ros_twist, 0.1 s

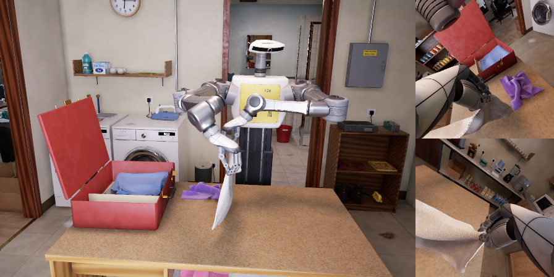R 797 -148 294, -1 0 -100, 18 98 0, 0, tips 19 51 131, 28 63 136, 6 60 135, -11 55 131. L 477 -147 294, -1 1 -100, -10 99 1, 0, tips 19 -52 131, 25 -60 135, 5 -58 134, -11 -50 129. Base. Camera 1943 -128 729, -96 -8 -27, -9 100 1

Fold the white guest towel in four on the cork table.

right_twist: {linear: {x: -0.017, y: -0.003, z: 0.012}, angular: {x: 0.00, y: -0.03, z: 0.00}}
right_gripper: {position: 0.000}
right_thumb: {thumb_x: 0.000, thumb_y: 0.000, thumb_z: 0.000}
right_index: {index_x: 0.000, index_y: 0.000, index_z: 0.000}
right_middle: {middle_x: 0.000, middle_y: 0.000, middle_z: 0.000}
right_ring: {ring_x: 0.000, ring_y: 0.000, ring_z: 0.000}
left_twist: {linear: {x: -0.017, y: -0.003, z: 0.007}, angular: {x: 0.00, y: 0.00, z: 0.00}}
left_gripper: {position: 0.000}
left_thumb: {thumb_x: 0.000, thumb_y: 0.000, thumb_z: 0.000}
left_index: {index_x: 0.000, index_y: 0.000, index_z: 0.000}
left_middle: {middle_x: 0.000, middle_y: 0.000, middle_z: 0.000}
left_ring: {ring_x: 0.000, ring_y: 0.000, ring_z: 0.000}
cmd_vel: {linear: {x: -0.233, y: 0.004}, angular: {z: 0.01}}
